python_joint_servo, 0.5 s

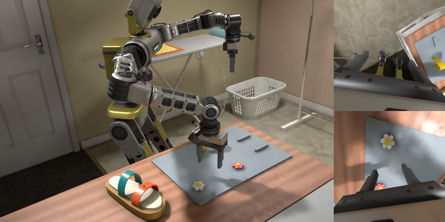R joints 102 77 -119 92 -88 73 -57, 401 -463 79, -1 0 -100, -94 34 1, 66. L joints 101 29 -88 93 -80 97 -115, 456 99 247, 0 0 -100, 0 -100 0, 110. Torso joints 414. Base. Camera 501 -1389 733, -23 87 -43, 97 22 -7
right.servo_j([1.773, 1.352, -2.077, 1.607, -1.532, 1.271, -0.987])
right.gripper.move(0.066)
left.servo_j([1.758, 0.504, -1.535, 1.620, -1.401, 1.688, -2.013])
left.gripper.move(0.110)
torso.move(0.414)
base.move(0.000, 0.000, 0.000)

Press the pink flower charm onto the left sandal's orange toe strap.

right.servo_j([1.690, 0.999, -2.076, 1.370, -1.410, 1.192, -0.949])
left.servo_j([1.756, 0.505, -1.536, 1.622, -1.402, 1.686, -2.012])
torso.move(0.415)
